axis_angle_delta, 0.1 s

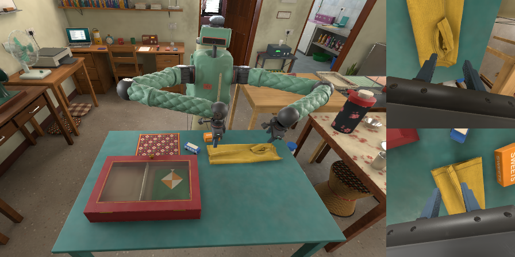R 716 -63 124, 0 0 -100, -100 1 0, 40. L 704 244 152, -37 -1 -93, -92 16 36, 51. Base. Camera 1438 -239 813, -77 6 -63, 5 100 3

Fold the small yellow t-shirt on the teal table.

right position: 0.3 0.0 -1.7; rotation: -0.09 0.13 0.99 0.5
left position: 0.7 -1.7 -2.8; rotation: -0.12 0.93 -0.34 5.8; gripper: 4.7
base: 0.0 0.0 0.0
